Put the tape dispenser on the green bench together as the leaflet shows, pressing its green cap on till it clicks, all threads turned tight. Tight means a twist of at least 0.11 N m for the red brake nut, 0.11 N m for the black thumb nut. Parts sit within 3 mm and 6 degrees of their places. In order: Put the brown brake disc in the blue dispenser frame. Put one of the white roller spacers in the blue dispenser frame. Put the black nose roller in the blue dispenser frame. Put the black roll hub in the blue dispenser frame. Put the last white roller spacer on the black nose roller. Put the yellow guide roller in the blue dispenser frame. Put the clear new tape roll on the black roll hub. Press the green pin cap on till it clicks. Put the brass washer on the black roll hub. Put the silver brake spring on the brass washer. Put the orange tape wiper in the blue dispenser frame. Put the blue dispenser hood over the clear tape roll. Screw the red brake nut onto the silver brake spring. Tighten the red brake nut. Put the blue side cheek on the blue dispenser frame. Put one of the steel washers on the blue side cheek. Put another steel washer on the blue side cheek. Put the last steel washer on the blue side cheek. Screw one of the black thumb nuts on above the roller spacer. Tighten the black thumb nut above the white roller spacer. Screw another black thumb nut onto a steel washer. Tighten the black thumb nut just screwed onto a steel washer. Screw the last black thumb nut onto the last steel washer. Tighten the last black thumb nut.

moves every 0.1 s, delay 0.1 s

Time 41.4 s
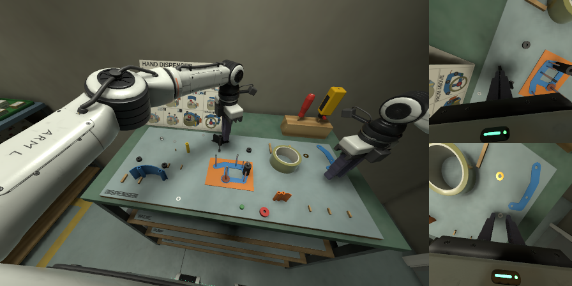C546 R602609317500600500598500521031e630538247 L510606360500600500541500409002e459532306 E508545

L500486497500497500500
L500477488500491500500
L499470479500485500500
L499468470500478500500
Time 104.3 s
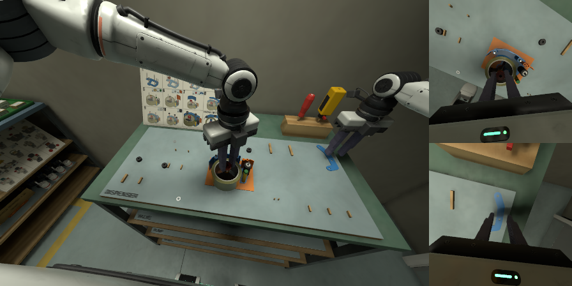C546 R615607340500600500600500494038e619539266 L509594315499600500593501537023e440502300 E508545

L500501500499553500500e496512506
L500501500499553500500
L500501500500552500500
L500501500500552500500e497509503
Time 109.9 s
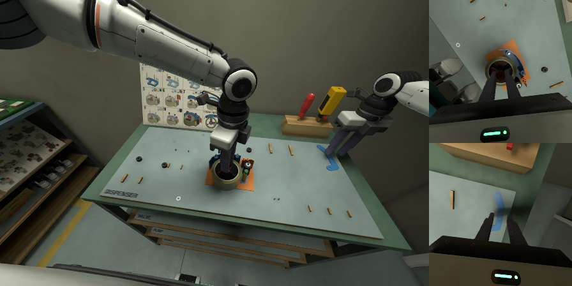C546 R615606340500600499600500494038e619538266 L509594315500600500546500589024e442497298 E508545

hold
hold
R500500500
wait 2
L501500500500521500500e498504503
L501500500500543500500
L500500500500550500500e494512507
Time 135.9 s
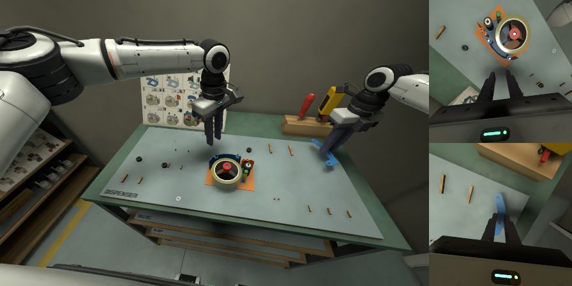C546 R599601339501600500598499518021e618536267 L497592343500600500444500417030e432520306 E508545

R446488495499478501500e489493512 L492509521501468501500
R446489495499478501500e487493513 L492509521500467500500
R446490494500478500500 L492509521500467500500
R446488494500478500500 L491509521501468500500
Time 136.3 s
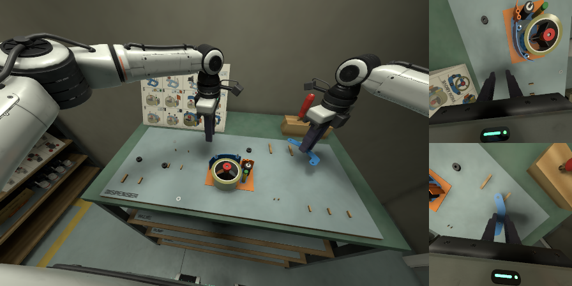C546 R578596337501600500589499546021e614533271 L494596351500600500485500401030e434522307 E508545

R446488495499478501500 L491509521501468500500
R447489495499478501500 L492509521500468500500
R447489495500478500500 L492509521500468500500e512506501
R447489494500478500500 L492509521501468500500e513506501
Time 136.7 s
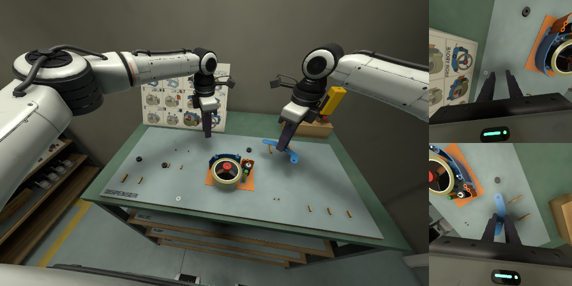C546 R552591334501600500565500576021e601531281 L490600362500600499541499409030e439527308 E508545

R446490494500478501500e469492517 L492508521501468500500e514508500
R446493495500478501500e467493516 L493510519501471500500
R448497495500478500500 L494510516501476500500
R455506496500481500500 L496509510500484500500
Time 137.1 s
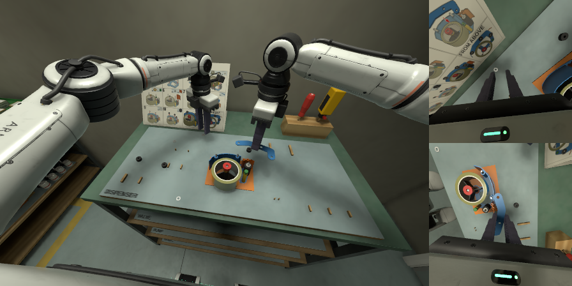C546 R528587331501600500535500594021e586528288 L487604370500600500577500436030e446531308 E508545

R465514497500486501500 L498507505500492500500
R481516498500492501500
R493514499 L500501501
R499508500
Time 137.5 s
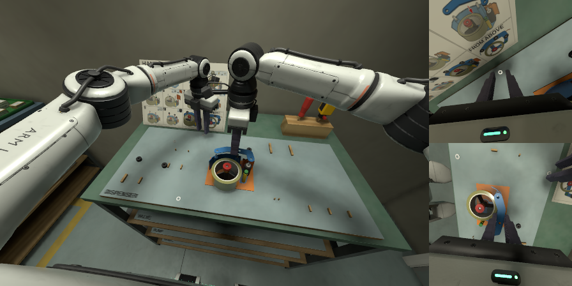C546 R515592329501600500518500598021e579531291 L486607373500600500584500446030e448533308 E508545

hold
hold
hold
R500502500
R500504499
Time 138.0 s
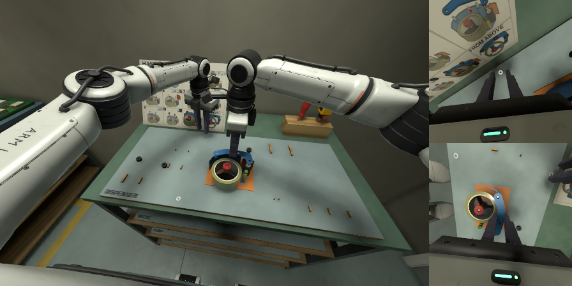C546 R515594330500600500518500598021e579532291 L486607373500600500584500446030e448533308 E508545

R500507499
R500507500
hold
R500501500
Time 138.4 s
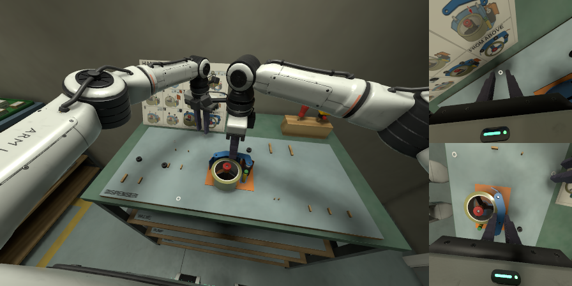C546 R515597329500600500518500598021e579533291 L486607373500600500584500446030e448533308 E508545

hold
hold
R500502500500500500508 L500504500500499500497
R500505500 L500509500500499500496
R500505500 L500513500
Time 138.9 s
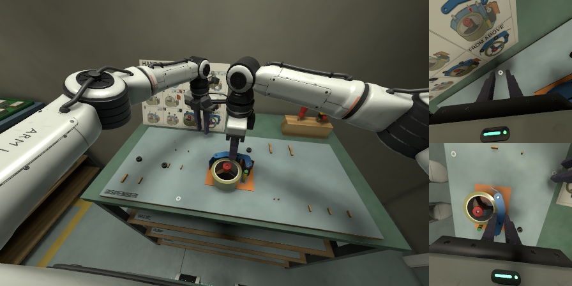C546 R515598329500600500518500598021e579534291 L485609373500600500584500446030e448534308 E508545

R500503500500500500510 L500514500
R500501500501500500508 L500510500
L500505500
L500502500
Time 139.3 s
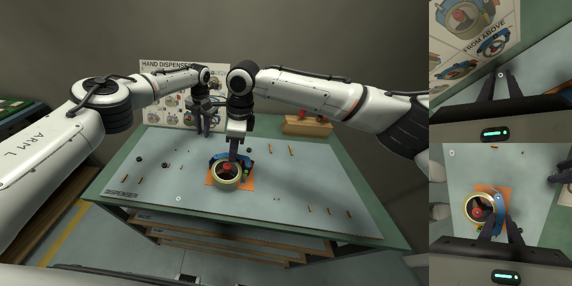C546 R515598329500600501518499598030e579535291 L486613373500600500584500446027e448536308 E508545

L500502500500500500497
hold
L500502500500500501497
hold
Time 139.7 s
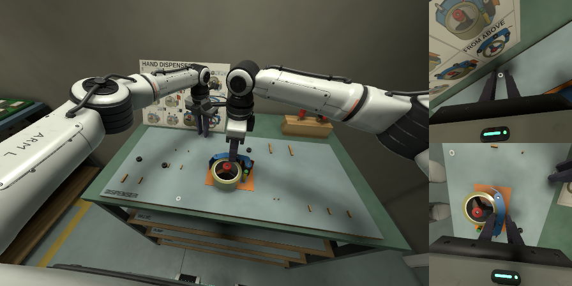C546 R515598329500600501518499598029e579534291 L486613373500600500584500446020e448536308 E508545

L500502500500500500497
hold
L499502500500500500497
hold
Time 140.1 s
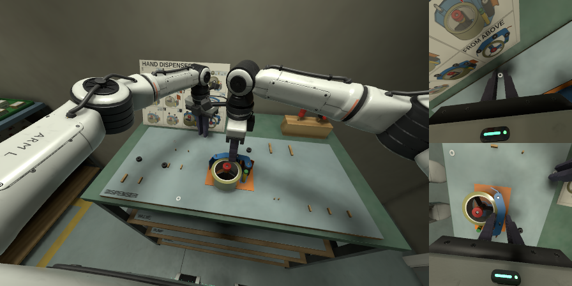C546 R515598329500600501518499598029e579534291 L486613373500600500584500446014e448536308 E508545

L499502500500500500497
hold
L499502500500500500497
hold
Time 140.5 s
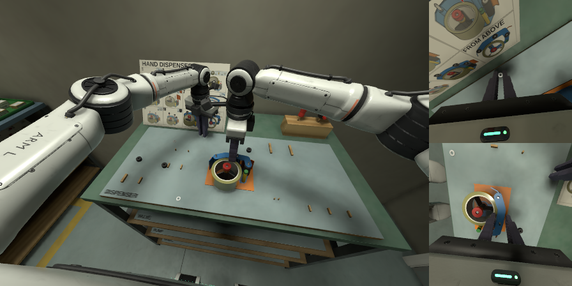C546 R515598329500600501518499598029e579534291 L486613373500600500584500446013e448536308 E508545

hold
L500502500500500501496
R500499500 L500502500500500501508
R500493500
R500485499499501500500
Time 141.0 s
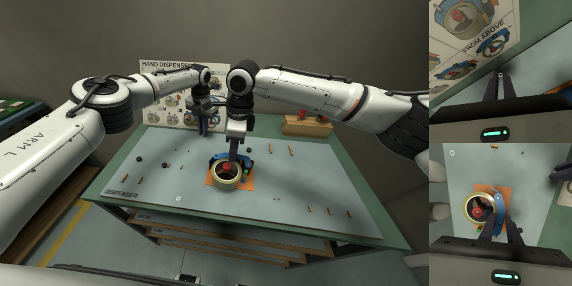C546 R515597329500600501518499598029e579534291 L486613373499600500584501446012e448536308 E508545

R502476493499506500500e503484498
R503471485500511500500
R506476474500518500500
R508487464500525500500
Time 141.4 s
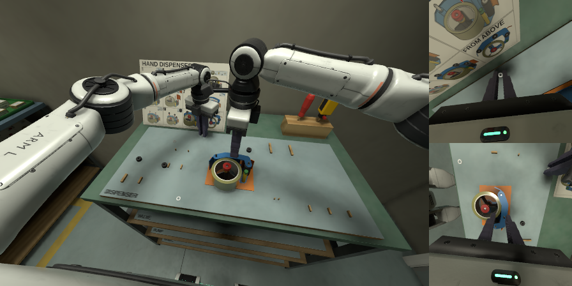C546 R516587324500600501530499595029e581528290 L486612373500600500584501446013e448536308 E508545

R510498457500529500500
R510508455499531500500
R510515454498532500500e520502491
R510519455498531500500e519504491 L500501500
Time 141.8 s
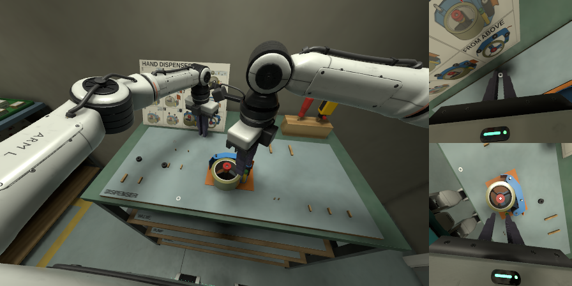C546 R521588303501600501573499569029e593527285 L486613373499600500584501446013e448536308 E508545

R509520459499527500500e516505492 L500495500
R507520466499523500500 L501487498
R505516477499516500500 L506477492
R502511488499508500500 L513472483500501500500
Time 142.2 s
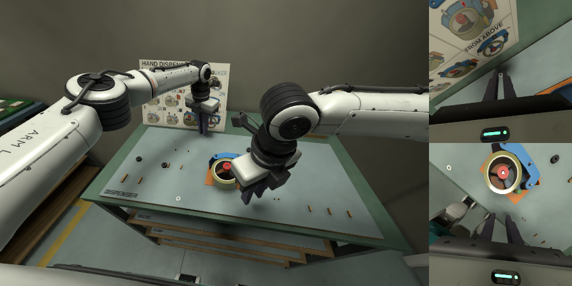C546 R524596288501600501592499540029e599530282 L487607371499600501584501446013e446532308 E508545

R501505495 L520474473499502500500e488475498
L526478466499502499500
L529481462499502500500
L529482460499502500500
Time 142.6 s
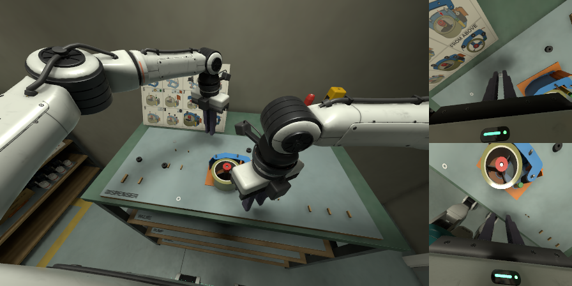C546 R525598287501600500593499538029e599531282 L498597357499600501583501444013e442523307 E508545

L530482460499503500500
L530482461e507484495
L530485461499502500500e510484494
R500500500 L529490462499503499500e512489496
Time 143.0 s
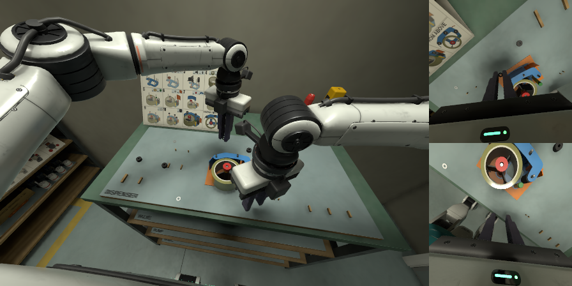C546 R525598287501600500593499538029e599530282 L511589340499600501581501441013e445515305 E508545

L524499468
L518508477499501500500
L510512487
L504511495
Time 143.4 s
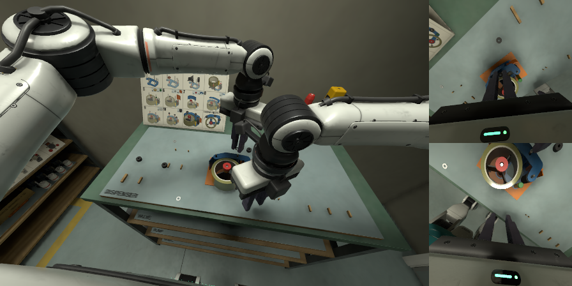C546 R525597287501600500592499538029e599530282 L519591329499600500579501439013e449515305 E508545

L501507499
L500504500
L500502500
L499502500
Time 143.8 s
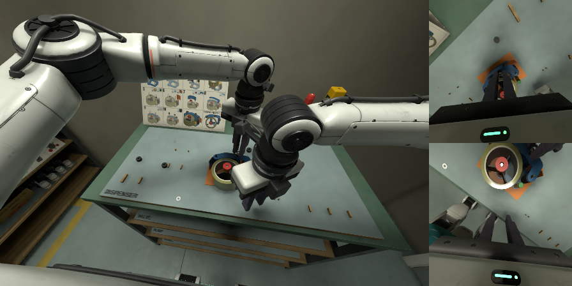C546 R525597287501600500592499538029e599530282 L519593329499600500579500439013e449516305 E508545

hold
L500500500
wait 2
L500503500501500500492
L500505500
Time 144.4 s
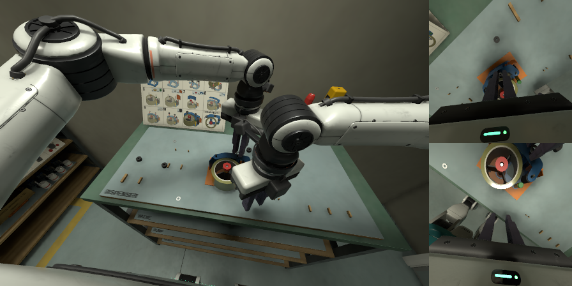C546 R525598287501600500592499538029e599530282 L519594329499600500579500439013e449516305 E508545

L501505501
L501503501
L500503500
L500504500500500499504
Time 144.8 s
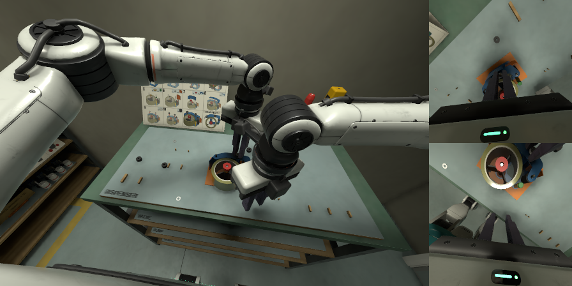C546 R525597287501600500592499538029e599530282 L519596329499600500579501439012e449517305 E508545

L500503500
hold
hold
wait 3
L500502500
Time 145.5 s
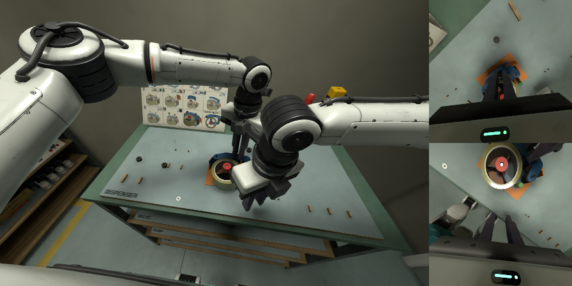C546 R525597287501600500592499538029e599530282 L519597329500600500579500439012e449518306 E508545

L500503500
L500503500
L500502500500500501510
L500501500500500501509
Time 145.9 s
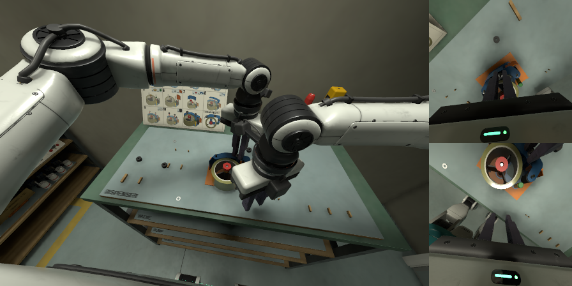C546 R525598287501600500592499538029e599530282 L519598329500600500579500439012e449518306 E508545

hold
hold
hold
hold
hold
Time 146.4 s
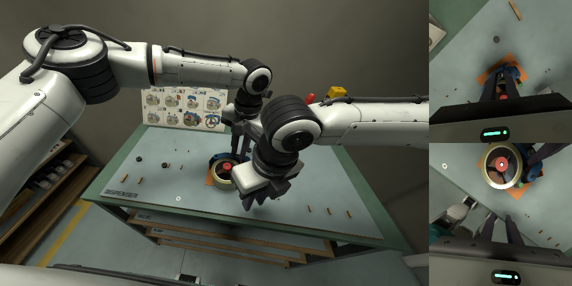C546 R525598287501600500592499538029e599530282 L519598329499600500579501439021e449518306 E508545

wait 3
L500499500
L499494500
L497487502
L489483506e490489498
R498500500 L479484511500500499509e481489499
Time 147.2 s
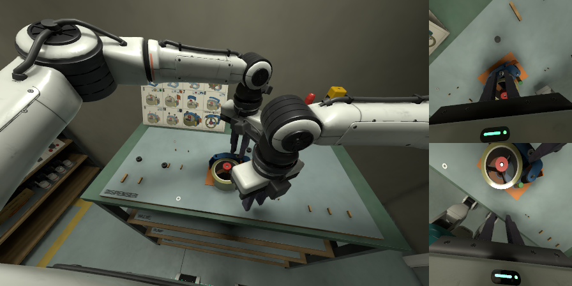C546 R525598287501600500592499538029e599530282 L518594329499600500579501439021e449517305 E508545

R490501502 L467492517e472496501
R478503504 L459501521e469502502
R464505507 L455508523e467505501
R452506509 L454510523e468507500
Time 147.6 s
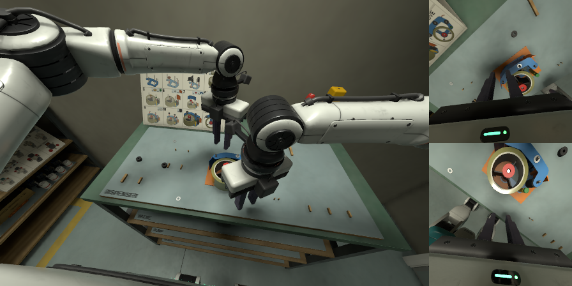C546 R515599289501600500592499538029e589531287 L500592339500600500579500439030e433516305 E508545

R447507510 L454511524e471508499
R446508510 L455512523e473508498
R447507510 L455513523e475508497
R447507510 L455513524500501501500
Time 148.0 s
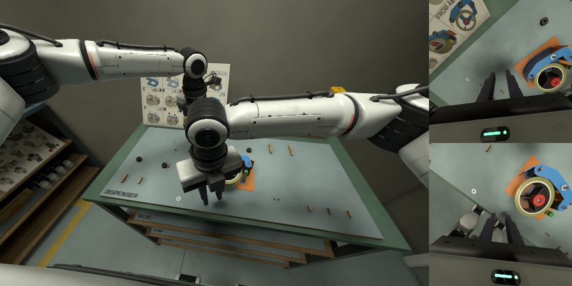C546 R494602293502600499592499538029e571532293 L483597347500600500579500439030e423518305 E508545

R449508510 L455512523
R453508509 L456512522
R467508506 L461513521
R483508504 L467513517
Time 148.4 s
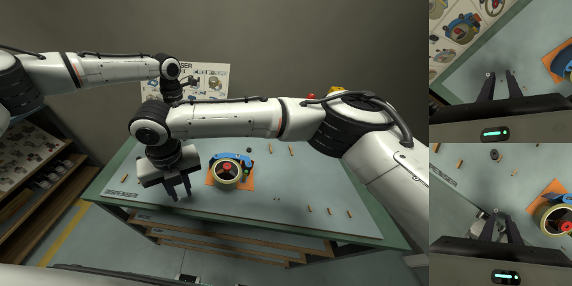C546 R472605296502600499593499538029e546535293 L461603358500600499579500438030e413524303 E508545

R494505503 L479510512e494504498
L489507506
L496503502
L499501501
